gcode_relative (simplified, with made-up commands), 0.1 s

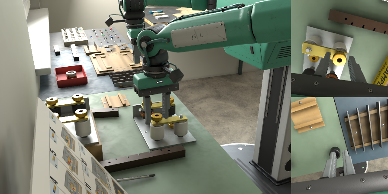R 496 -134 122, 0 1 -100, -19 -98 -1, 15. L 574 238 85, 0 0 -100, 100 -2 0, 40. Base. Camera 879 964 504, -32 -85 -42, -93 37 -3

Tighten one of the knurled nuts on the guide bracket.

T2 G91 G1 X0.0 Y0.0 Z0.0 A0.0 B0.0 C-6.1 S39.7
